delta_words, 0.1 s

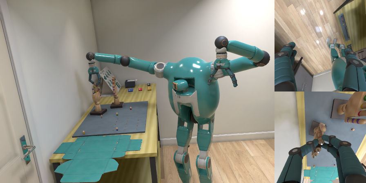R -398 446 2053, 4 100 1, 100 -4 7, 5, tips 0 -12 145, 12 12 146, -12 8 146. L 453 382 1411, 0 100 0, -83 0 56, 126, tips 0 75 145, 12 -74 147, -12 -74 147. Base. Camera 1560, -3 26 97, 99 11 0

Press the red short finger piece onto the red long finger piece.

R down 1 close 5t500507497i500492497m500496499 L right 0
